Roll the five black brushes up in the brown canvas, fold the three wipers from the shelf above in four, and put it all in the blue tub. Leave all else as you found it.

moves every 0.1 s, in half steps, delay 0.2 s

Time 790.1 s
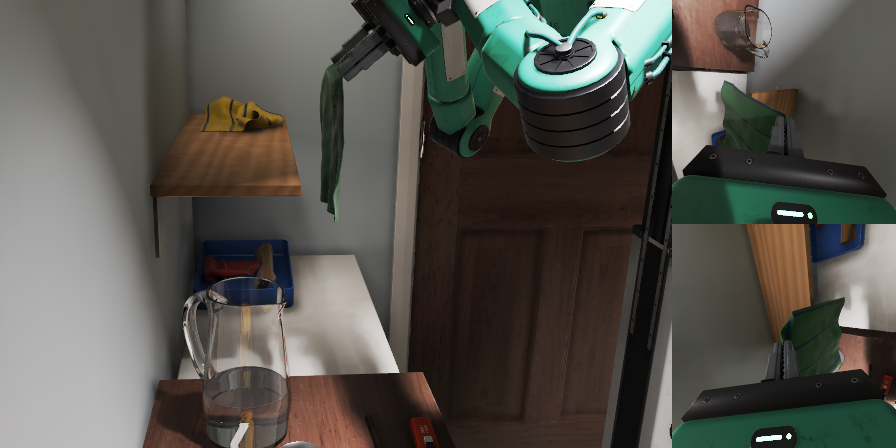C517 R502526556426567492567574507002e566560615 L504526509426567493433426493002e561521428

hold
hold
hold
hold
hold
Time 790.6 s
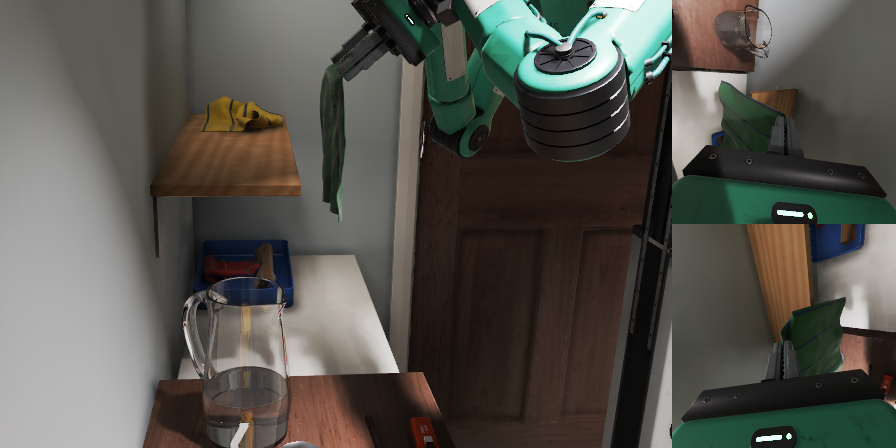C517 R502526556426567492567574507002e566560615 L504526509426567493433426493002e561521428

hold
hold
hold
hold
hold
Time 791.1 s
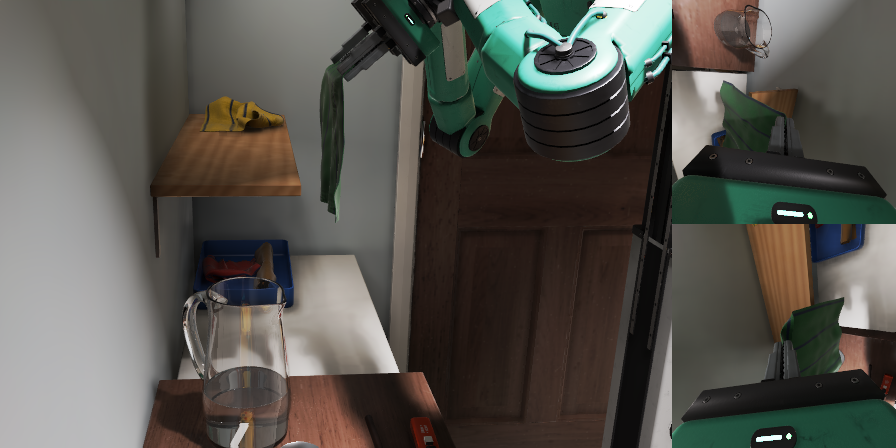C517 R502526556426567492567574507002e566560615 L504526509426567493433426493002e561521428

hold
R496502502 L496502502
R488504501500500498500 L490506501498500498500
R478508499500500496500 L482508498498500496500
R470512498500500496500 L474512497501498494500
R462516500501500494500 L468516496501498494500
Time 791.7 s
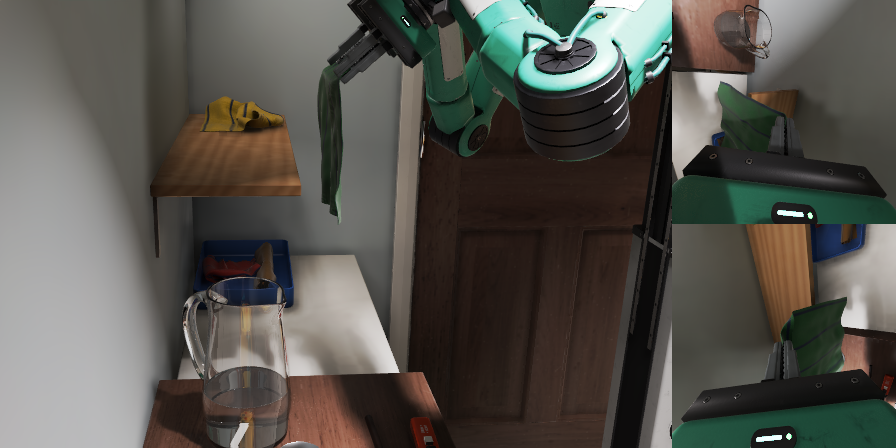C517 R499526555427568492567574507002e565560615 L502527509427568492433427493002e561521428

R458520499501502494500 L464518498501500494500
R456520499501502494500 L462520498501500494500
R456522497501500492500 L460522495501500492500e492492501
R456522497501500492500 L460522495501500492500
R456522497501500492500 L460522495501500492500
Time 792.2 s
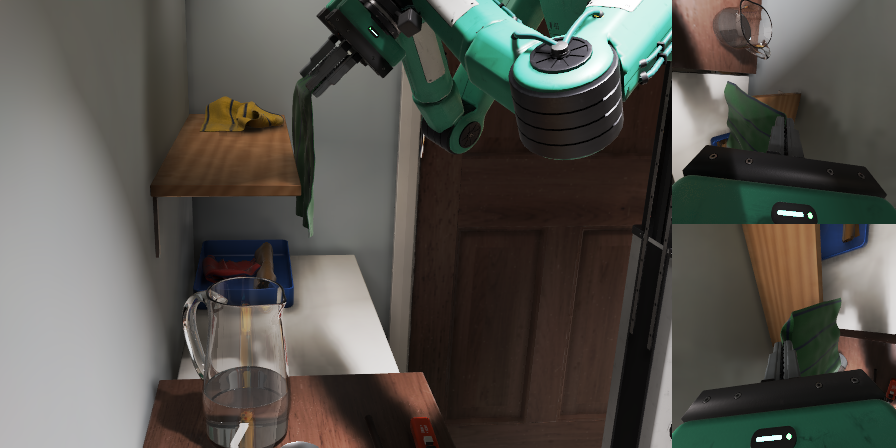C517 R488532554431572493572569507002e562558614 L492532508431572492428431492002e560521428

R456524499501500492500 L460526495501500492500
R458526499501500494500e487492488 L460526495501500492500
R458528497501500494500 L458526495501500494500
R460528499501500492500 L458526495501500494500
R460528499501500492500 L458528495499500492500
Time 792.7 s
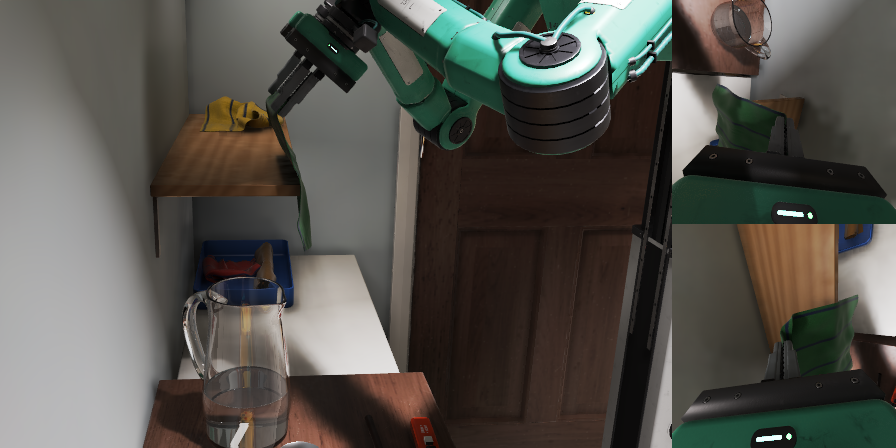C517 R475540553437577493577563508002e557556612 L480540506437578493423437492002e558520430

R458528499501500492500 L458528495499498492500
R458528499501502492500 L458528495501498492500
R460528499501502492500 L460528495501500492500
R460528499501500492500 L460528495501500492500
R460528499501500492500 L460528495501500490500
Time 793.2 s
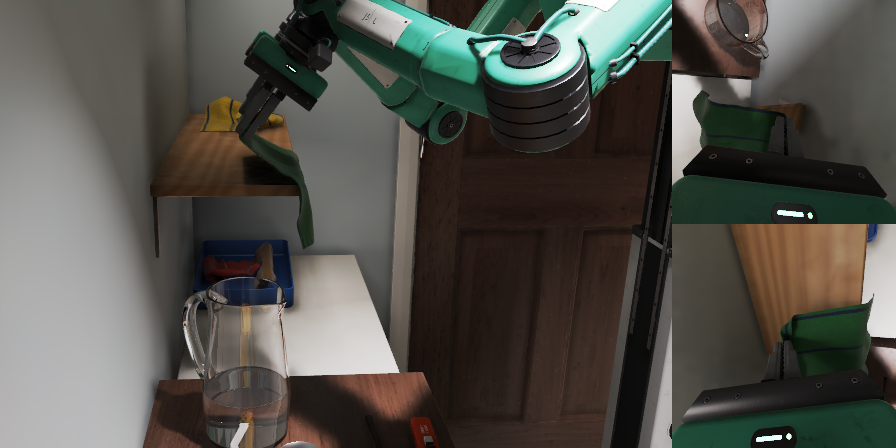C517 R463548552443582494582557508002e552553609 L468548505444582494418443491002e554520434

R458528499501500490500 L460528495501500490500
R460530499501500490500 L461528493499500490500
R466524500501500492500 L464524494499500492500
R472520501501500494500 L472520495501498494500
R480514502501502494500 L482514498500498496500
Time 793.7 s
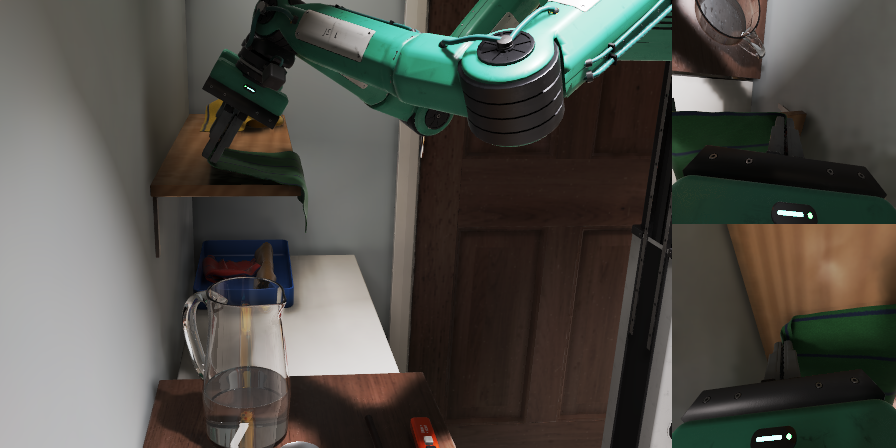C517 R451557550451587495587549509002e546548606 L456557504452587495413451491002e549520440

R488508503 L488508497498500496500
R496502504502500498500 L494502497
hold
hold
hold
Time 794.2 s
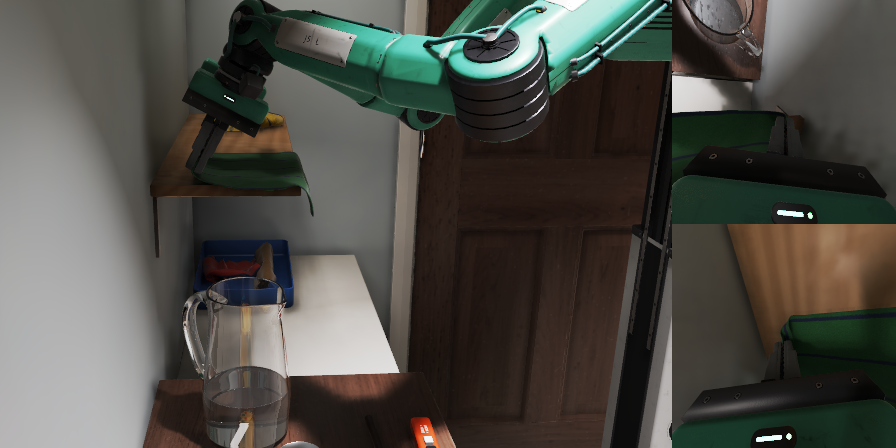C517 R447560550455589495589545509002e542545604 L452560503455589495411455491002e546519444

hold
hold
hold
hold
hold
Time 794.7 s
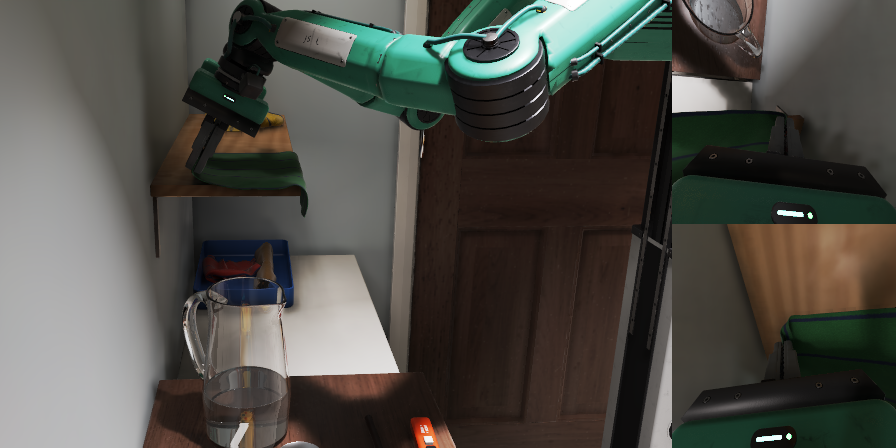C517 R447560550455589495589545509002e542545604 L452560503455589495411455491002e546519444

hold
hold
hold
hold
hold
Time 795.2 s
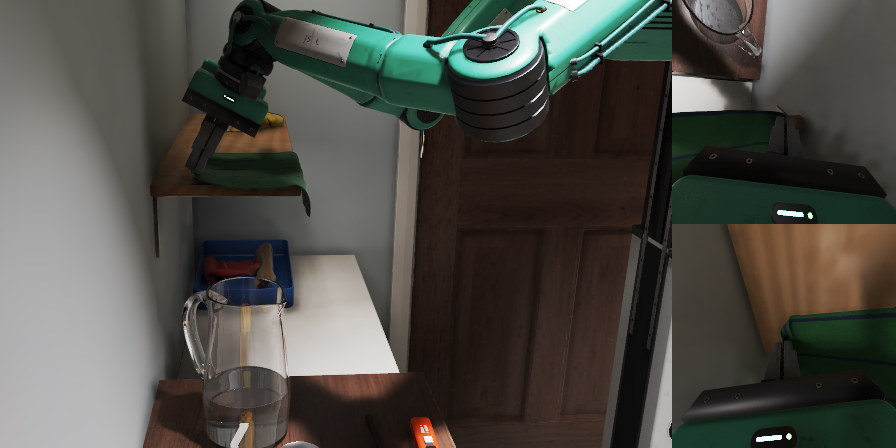C517 R447560550455589495589545509002e542545604 L452560503455589495411455491002e546519444

hold
hold
hold
hold
hold
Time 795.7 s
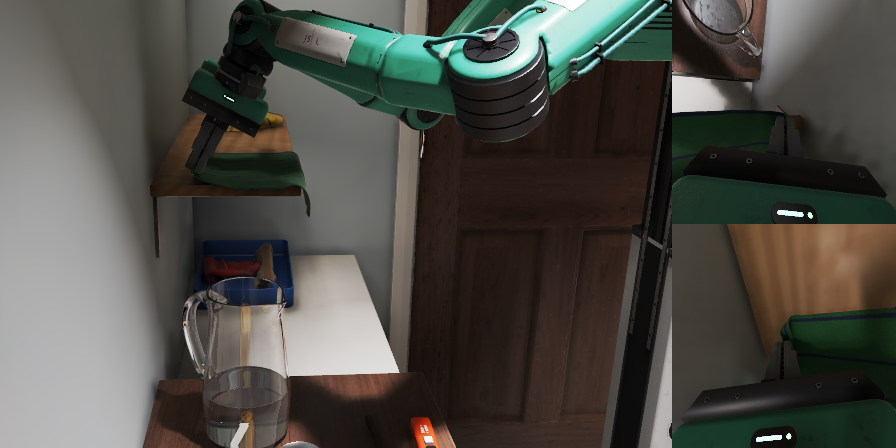C517 R447560550455589495589545509002e542545604 L452560503455589495411455491002e546519444

hold
hold
hold
R500500502 L500502498
R496504502502500498500 L494504497500500498500
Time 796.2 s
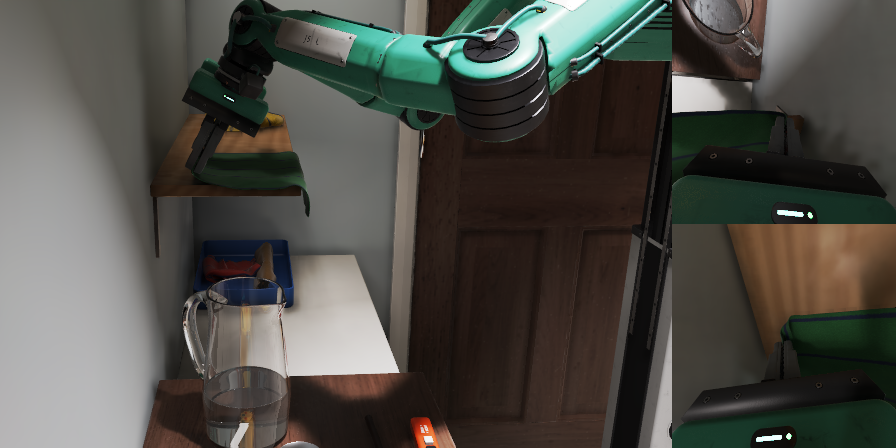C517 R447560550455589495589545509002e542545604 L452560503455589495411455491002e546519444

R490508501502500496500 L490506499501500494500
R486510500501502494500 L486508498501498494500
R488508501501502494500 L488508501498498496500
R494504501 L492506501498500496500
R500500502
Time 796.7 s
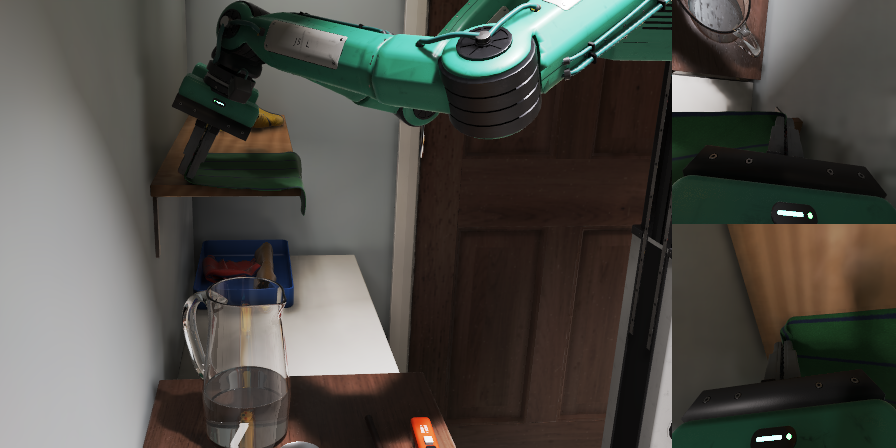C517 R444562549458591496590542509002e540543602 L449562503458591496410458490002e545519446

hold
hold
hold
hold
R502500502500500498510 L502498500500500500509
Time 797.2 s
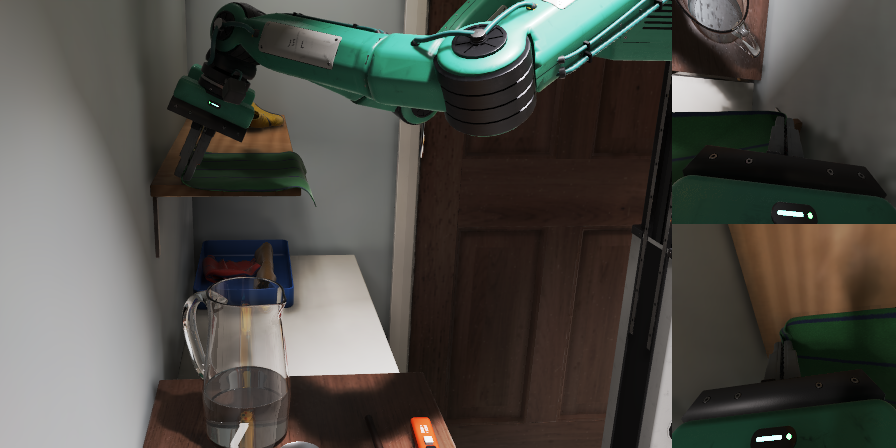C517 R443562549459591496590542509002e539542602 L448563503459591495409459490002e544519448

R502500502500500498509
hold
hold
R504498500500500502510 L504496502500500500511
hold
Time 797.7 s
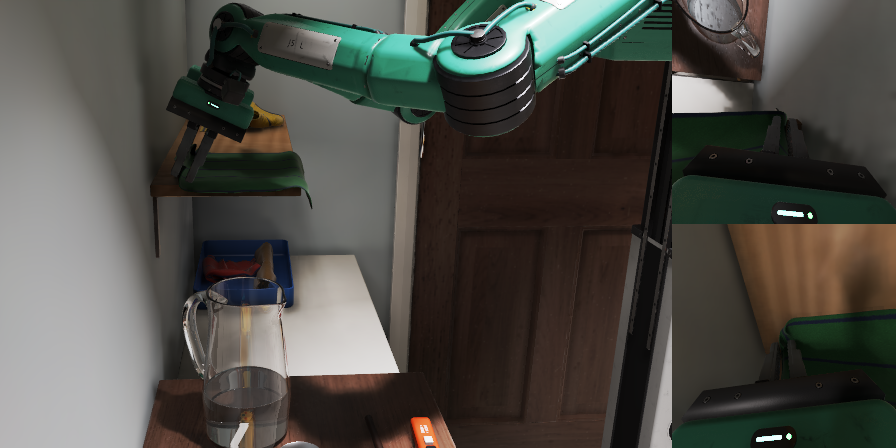C517 R443563549460591496591541509012e539541601 L448563503459591495409459490011e544519448

hold
hold
hold
hold
hold
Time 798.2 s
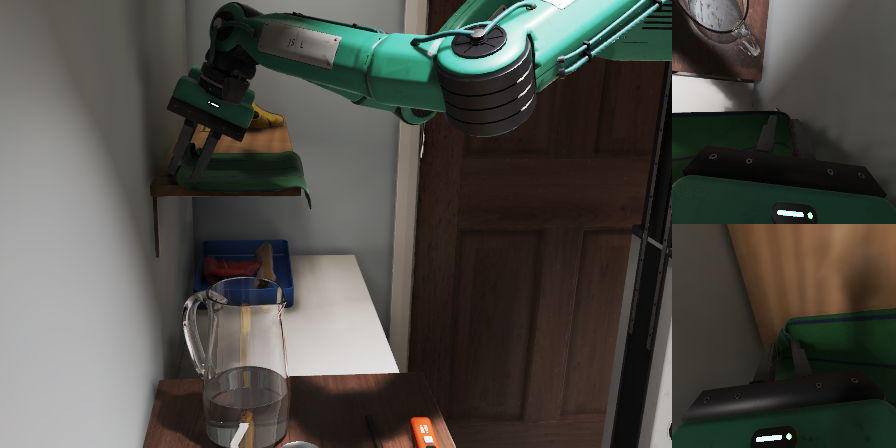C517 R443563549459591496591541509022e539542602 L448563503460591495409459490022e544519448

hold
hold
hold
R502498502
hold
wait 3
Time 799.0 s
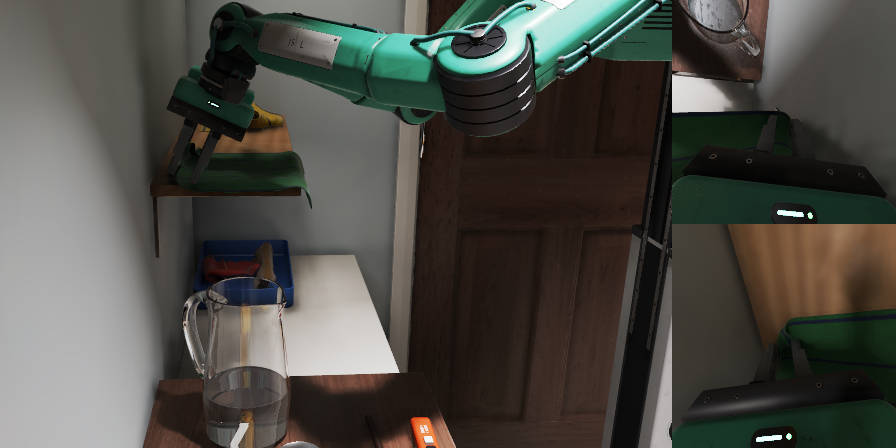C517 R443563549459591496591541509022e539542602 L448563503460591496409459490022e544519448

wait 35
R504496502500500500504 L502496502500500502504
R506492503 L504492502
R507486505500498502500 L508486503500500504503
R509478507499498506500 L512476503499500506500
R515472508499500508506 L516472502499500506503
R521470511499500508500 L522470505499500508500
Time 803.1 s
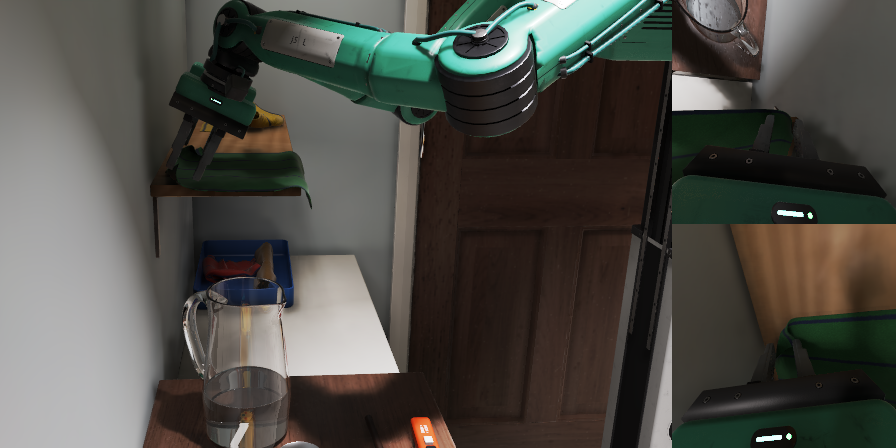C517 R444561550458591496590542510026e539542602 L449561503457590495410457490029e544518447

R527468513499500508504 L528468505499500510504
R535466514499500510500e521518513 L538466506499500512500
R540466517499500512504e526524515 L543466509499500512504
R546464518498500514500 L549466510499500512500
R546466518498500514500 L547466512499500512500
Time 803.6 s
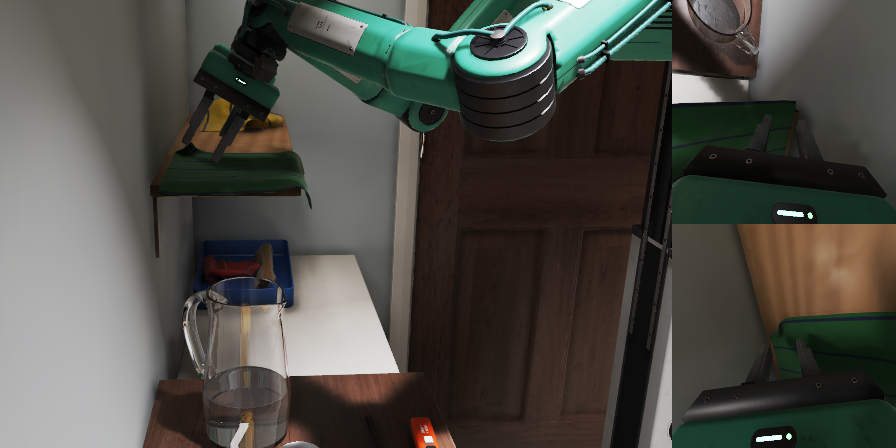C517 R450553553450587495586550509041e543546606 L456552504449586495415449490040e548519441

R538474517499500510500 L539474509499500510500
R525482511499500506500 L527482507499502508500
R511492505 L512490503
hold
hold
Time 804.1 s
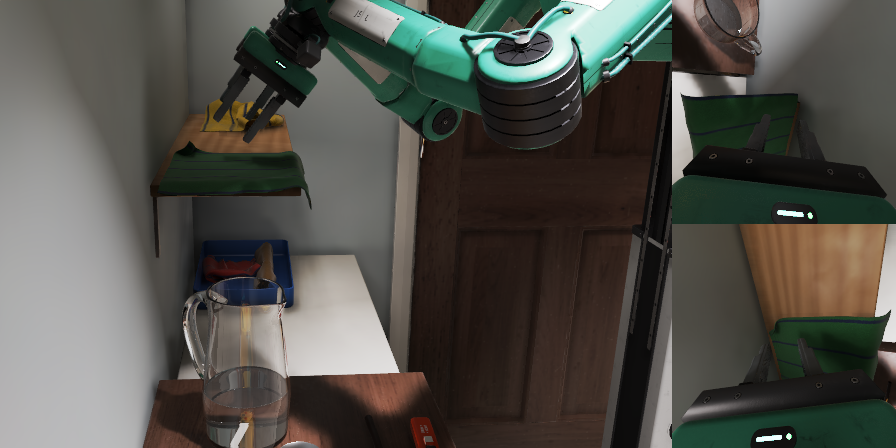C517 R460546556442581494581558509040e550551611 L465546506441581494420441492040e552520436

hold
R514496504500500504505 L514498504500500502505
R526496505499500506510 L525498507499500506510
R538498506499500510500 L537498510499500510500
R545498507499500512505 L545498511499498512505e516506488
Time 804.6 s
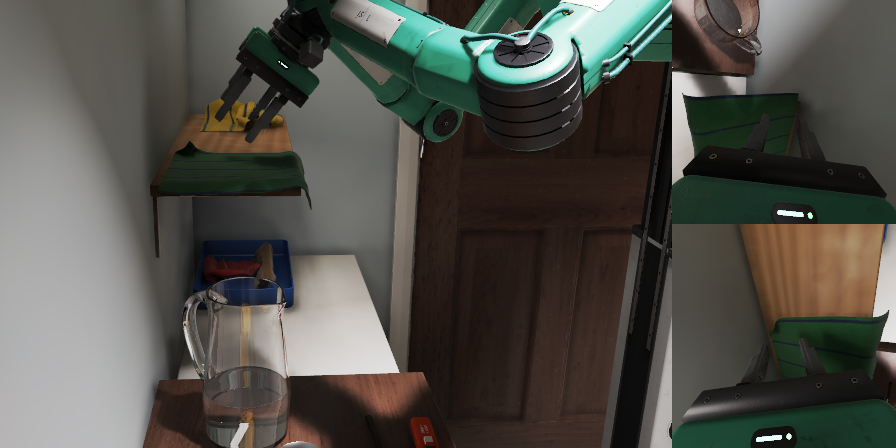C517 R461546557441580494580559509051e551552612 L467546506441580494420440492050e553520436

R557500511500500516500 L557498513496498514500e522510486
R565500512498500518500 L565500516496500516500e528518487
R569504510498500520500 L568506518498500518500
R567510510498500520504 L567508514498500520504
R563516509498500520500 L565516512498500520500
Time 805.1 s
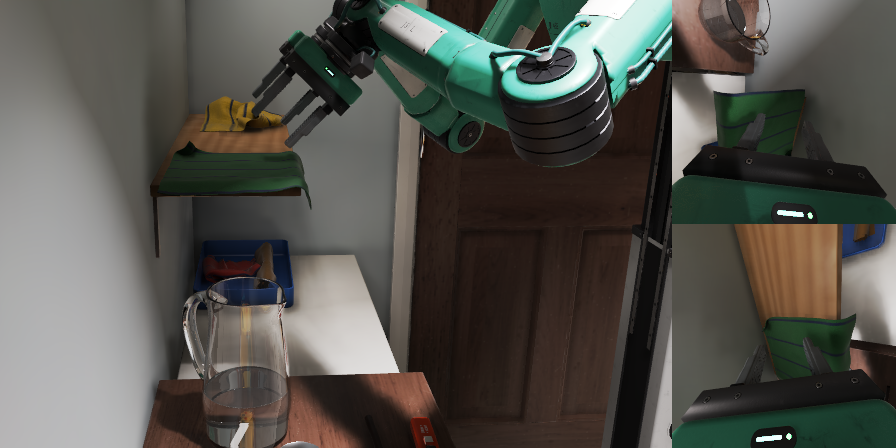C517 R476546559430571493571570507055e563559619 L481546509430571492429430492055e559523432

R561522509498500520500 L561524511498500520500
R558532507498500520500 L557532511498500520500
R552540506499500522500 L551538508498500520500
R542546505500500520500 L541546507496500520500
R534550504498500520500 L536550506496500520500
